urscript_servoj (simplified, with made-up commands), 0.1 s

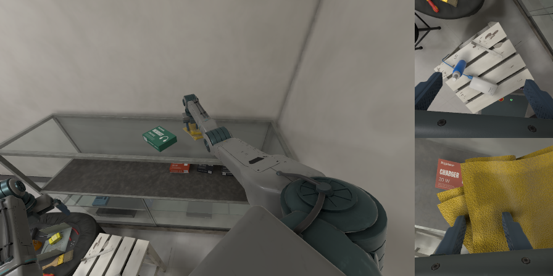R joints 64 21 30 6 -87 8, 794 -529 1053, 13 -10 -99, -45 -89 3, 48. L joints 44 0 63 0 -107 0, 724 240 990, 0 0 -100, 0 -100 0, 110. Torso joints 894. Camera 121 -58 1617, 58 -52 -62, -67 -75 0
right: servoj([1.1203, 0.3747, 0.5222, 0.1100, -1.5147, 0.1388])
right: rq_move(143)
left: servoj([0.7709, -0.0002, 1.1006, -0.0014, -1.8694, -0.0004])
left: rq_move(0)
set_torso([0.894])

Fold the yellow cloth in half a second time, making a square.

right: servoj([1.1209, 0.3663, 0.5144, 0.0785, -1.5104, 0.1424])
right: rq_move(166)
left: servoj([0.7716, -0.0007, 1.0996, -0.0020, -1.8693, -0.0002])
